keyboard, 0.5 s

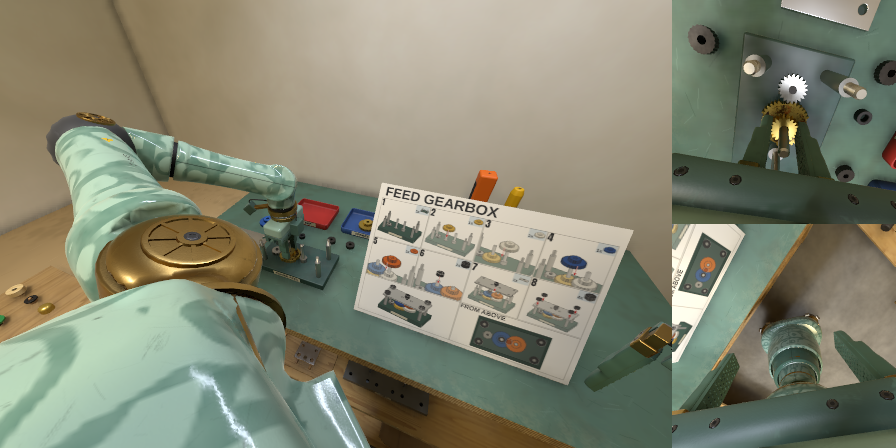R 295 274 41, 0 100 0, 47 0 -88, 110. L -128 476 478, 0 100 0, 38 0 92, 27. Base. Head 62 39. Camera 523, 0 63 78, 100 0 0

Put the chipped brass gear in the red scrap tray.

L> r37 x27
